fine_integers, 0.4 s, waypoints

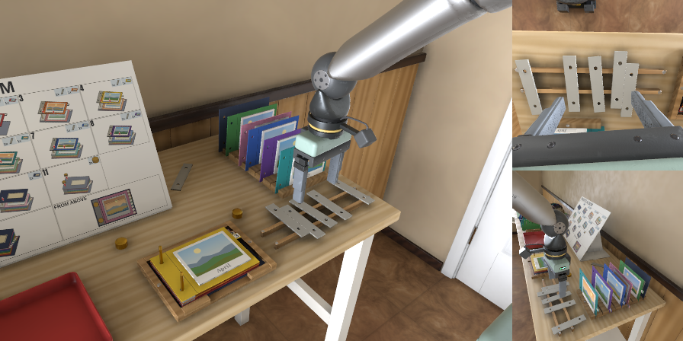R 497 155 78, 0 1 -100, -10 100 1, 94. Camera 51 685 536, 65 -54 -53, -61 -79 6
49707,15473,7766,1548,-31358,-102,9387

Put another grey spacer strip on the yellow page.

49726,15423,6944,1520,-31398,-25,9387
